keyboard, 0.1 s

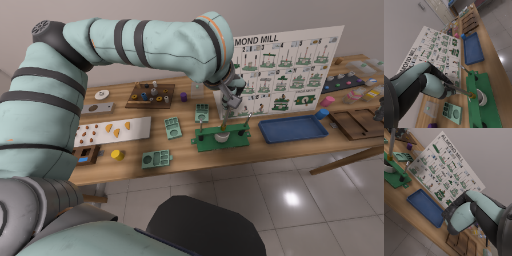R 385 237 165, 0 100 -2, -11 2 99, 0, tips 18 37 68, 14 41 104, 5 37 62. L 89 276 253, -1 100 -2, -76 -2 -65, 0, tips 10 -31 105, 14 -47 105, 5 -38 53. Base. Head 17 46. Camera 468, -5 84 55, 100 6 0

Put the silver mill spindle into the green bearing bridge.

L> f3 s1 thumb -1 7 6 index -1 -6 6
